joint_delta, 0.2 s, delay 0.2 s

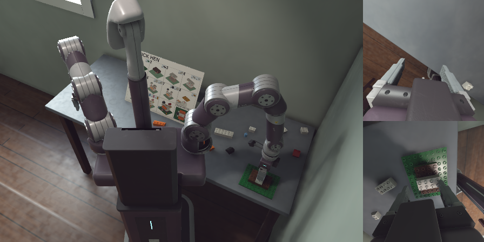R joints 97 24 32 112 0 12 24, 25 -495 69, 0 0 -100, -86 51 0, 75. L joints 27 30 23 102 0 26 -27, 392 359 100, 0 0 -100, 0 -100 0, 94. Torso joints 663. Base. Camera -713 -119 1252, 66 -1 -75, -1 -100 0

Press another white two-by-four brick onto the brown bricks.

R349552448406499596773510 L500500500500501500499500 B500500500
